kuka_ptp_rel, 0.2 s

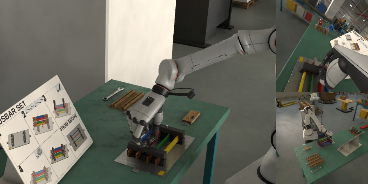R joints -28 5 115 33 59 -108, 427 356 923, -1 6 -100, -1 100 6, 0, tips 24 51 154, 27 79 157, 9 64 90, -15 61 80, -32 59 73. Torso joints 413. Base. Camera -545 1387 1772, 64 -65 -41, -70 -72 4

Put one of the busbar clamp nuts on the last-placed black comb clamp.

PTP_REL {A1 -2.42, A2 -5.27, A3 6.06, A4 3.33, A5 -14.01, A6 17.35}
